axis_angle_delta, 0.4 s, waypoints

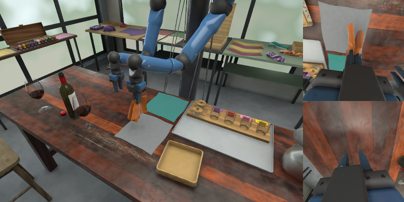R 517 -231 112, 0 0 -100, 100 9 0, 34. L 617 30 182, 0 0 -100, 2 -100 0, 5. Base. Camera 1168 546 724, -64 -49 -59, -60 80 -1

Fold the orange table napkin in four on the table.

right position: 0.0 -0.1 0.0; rotation: 0.96 -0.29 -0.01 0.1
left position: 0.0 -0.1 0.0; rotation: 0.23 0.81 -0.53 0.1; gripper: 0.0
base: 3.0 8.4 0.0
